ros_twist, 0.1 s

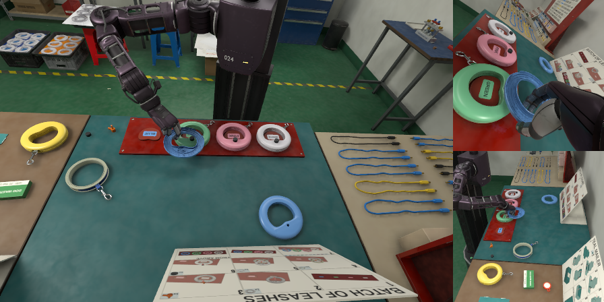R 399 -148 82, 1 1 -100, 22 98 1, 23, tips 13 22 105, 20 58 106, 6 58 105, -8 34 48, -18 34 43. Base. Camera 864 138 648, -63 -11 -77, -28 95 10

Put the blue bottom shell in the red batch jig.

twist: {linear: {x: -0.037, y: -0.229, z: 0.000}, angular: {x: 0.01, y: 0.03, z: 0.08}}
gripper: {position: 0.009}
thumb: {thumb_x: 0.000, thumb_y: 0.000, thumb_z: 0.000}
index: {index_x: 0.000, index_y: 0.000, index_z: 0.000}
middle: {middle_x: 0.000, middle_y: 0.000, middle_z: 0.000}
ring: {ring_x: 0.000, ring_y: 0.000, ring_z: 0.000}
little: {little_x: 0.000, little_y: 0.000, little_z: 0.000}
cmd_vel: {linear: {x: 0.000, y: 0.000}, angular: {z: 0.00}}
